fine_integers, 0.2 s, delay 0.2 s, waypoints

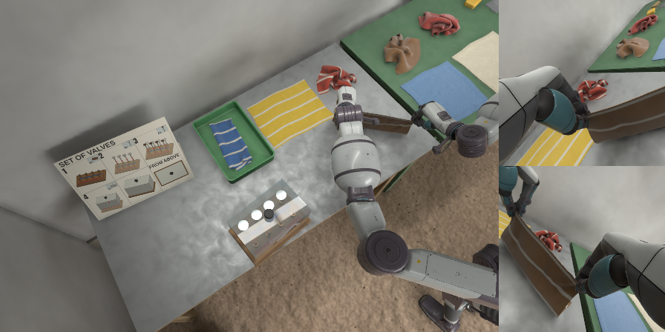R 755 -30 141, 39 -14 -91, 86 -31 41, 0, tips 20 52 154, 27 65 155, 6 61 154. L 974 151 141, 19 -18 -96, -74 62 -26, 0, tips 21 -49 154, 32 -62 155, 6 -60 153. Base. Camera 526 850 1268, 37 -20 -91, -58 -81 -6
75511,-3029,14091,22704,15952,3470,0,2031,5164,15373,2749,6479,15527,596,6062,15428,97350,15070,14102,-12667,27396,-3751,0,2084,-4863,15374,3153,-6156,15465,619,-5980,15316,0,0,0

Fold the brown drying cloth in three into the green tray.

76743,-4471,16191,22891,15640,3403,0,2550,8413,13927,2883,4314,14571,681,5143,14922,98490,13631,16202,-13542,26883,-3640,94,2533,-8058,14009,2792,-4031,14535,667,-5234,14935,9,-16,0
